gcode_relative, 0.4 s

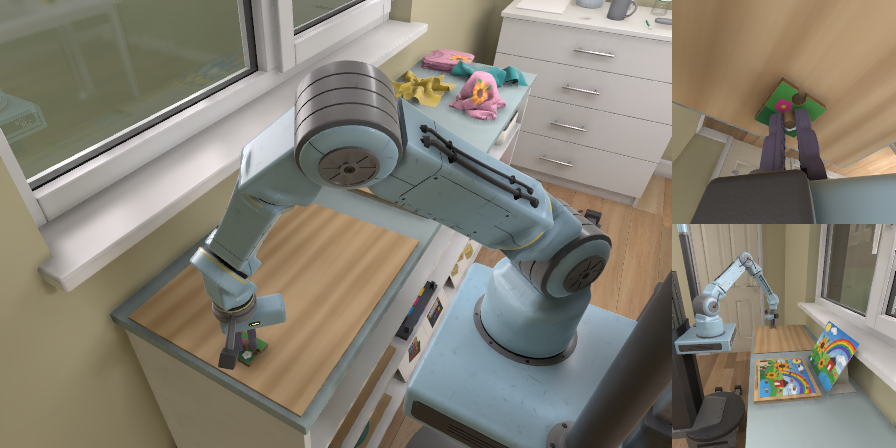R 465 256 830, 0 0 -100, -70 -72 0, 11. Base. Camera 72 604 1504, 40 -67 -63, -86 -51 0

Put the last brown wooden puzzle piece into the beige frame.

G91 G1 X-0.3 Y0.4 Z12.1 A0.0 B0.0 C0.0 S6.2
